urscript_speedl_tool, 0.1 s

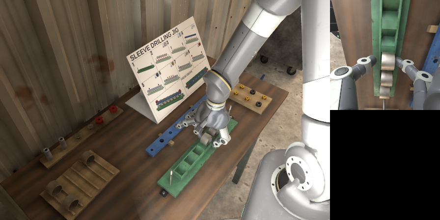R 170 760 593, 0 100 -1, -77 1 64, 38, tips 0 -32 176, 30 119 162, 0 30 178, -30 119 161. Base. Camera 816, 1 72 70, 100 -2 0

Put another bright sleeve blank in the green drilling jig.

speedl(in_tool([0.001, 0.005, -0.020, 0.00, 0.00, 0.00]), a=5)
rq_move(188)
set_thumb([0.000, 0.000, 0.000])
set_index([0.000, 0.000, 0.000])
set_middle([0.000, 0.000, 0.000])
set_ring([0.000, 0.010, -0.012])
set_base([0.000, 0.000, 0.00])
